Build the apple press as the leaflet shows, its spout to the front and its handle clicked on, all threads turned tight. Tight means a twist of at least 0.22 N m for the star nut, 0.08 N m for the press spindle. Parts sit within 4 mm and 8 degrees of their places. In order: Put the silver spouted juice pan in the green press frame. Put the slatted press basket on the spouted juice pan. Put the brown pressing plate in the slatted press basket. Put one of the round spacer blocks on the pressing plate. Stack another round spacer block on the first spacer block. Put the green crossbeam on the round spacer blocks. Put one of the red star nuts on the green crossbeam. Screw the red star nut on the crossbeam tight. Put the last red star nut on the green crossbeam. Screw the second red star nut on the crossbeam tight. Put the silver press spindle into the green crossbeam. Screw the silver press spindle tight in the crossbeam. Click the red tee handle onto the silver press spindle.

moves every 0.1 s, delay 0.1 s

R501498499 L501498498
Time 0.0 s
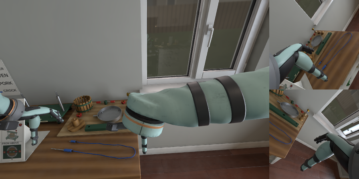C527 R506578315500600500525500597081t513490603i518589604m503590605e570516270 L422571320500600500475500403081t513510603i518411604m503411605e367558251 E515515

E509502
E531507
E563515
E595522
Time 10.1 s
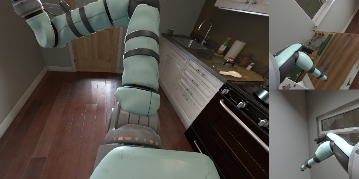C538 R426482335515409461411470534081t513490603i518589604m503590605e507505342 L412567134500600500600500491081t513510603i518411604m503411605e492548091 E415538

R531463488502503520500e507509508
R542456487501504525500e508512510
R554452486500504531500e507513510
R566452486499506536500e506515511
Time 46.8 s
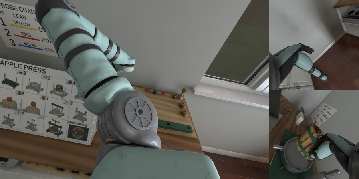C538 R469600387478596516422473557006t513527604i517546605m503546605e456520334 L412567134500600500600500491081t513510603i518411604m503411605e492548090 E415538

R501510499e501508505
R502501499
hold
hold
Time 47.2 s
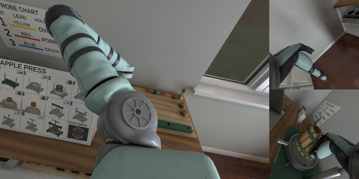C538 R469604387478596516422473557006t513527604i517546605m503546605e456522335 L412567134500600500600500491081t513510603i518411604m503411605e492548090 E415538

hold
R501498500501500501500
hold
hold
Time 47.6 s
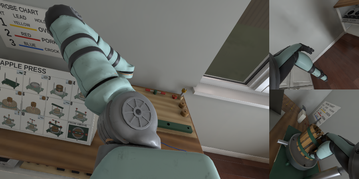C538 R470604387478596516422473557006t513527604i517546605m503546605e456522336 L412567134500600500600500491081t513510603i518411604m503411605e492548090 E415538

hold
R500505500500500502500
R500511501500500503500
R501512502501500502500
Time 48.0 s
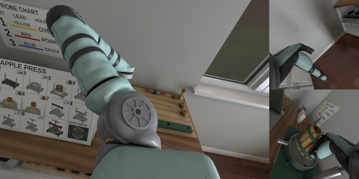C538 R469606387477596516423472557006t513527604i517546605m503546605e457522337 L412567134500600500600500491081t513510603i518411604m503411605e492548091 E415538

R501510501501500502500
R501508500
R501506499
R501505499
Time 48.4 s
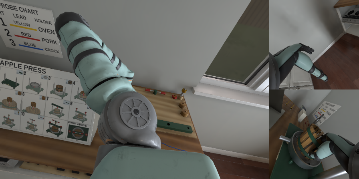C538 R469612387475595517423470557006t513527604i517546605m503546605e459526340 L412567134500600500600500491081t513510603i518411604m503411605e492548090 E415538

R501505499
R501502500
hold
hold
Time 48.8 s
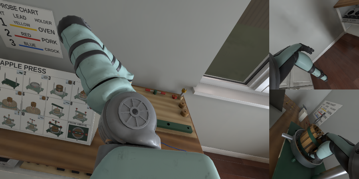C538 R469614388475595517423470557006t513527604i517546605m503546605e460528341 L412567134500600500600500491081t513510603i518411604m503411605e492548091 E415538

hold
hold
Ri500493497m501492495
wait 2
R501499499500500500500t500508498i500496499m500496498
Rt500499500i499500500m500500501
Ri500501500m500501500
Rt500498500i500501500m500501500
Rt500498500i500502500m500502500
